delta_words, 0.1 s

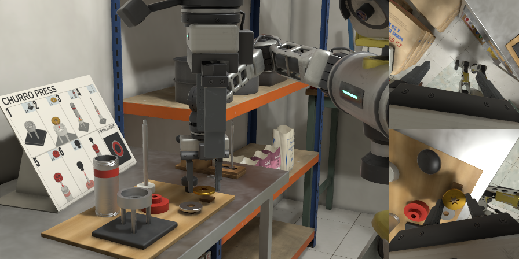R 23 422 1205, 0 100 0, 100 0 10, 53. L 17 141 586, 0 100 0, -6 0 100, 110. Base. Camera 1275, 0 23 97, 100 0 0

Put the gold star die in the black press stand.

R left 32 up 28 near 36 close 8 L right 0 B500500500
